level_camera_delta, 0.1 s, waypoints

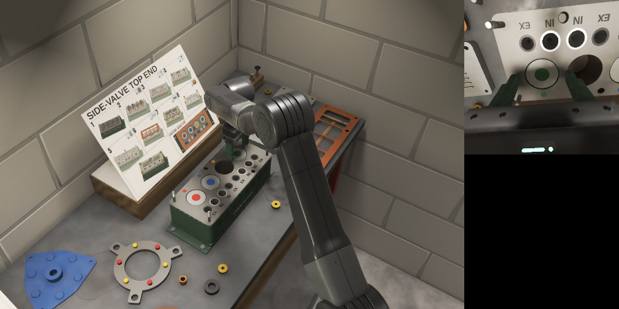R 23 1015 1021, 0 100 0, -56 0 -83, 75. Base. Camera 1149, 0 71 70, 100 0 0

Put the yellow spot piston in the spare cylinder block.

R584487486500500500500
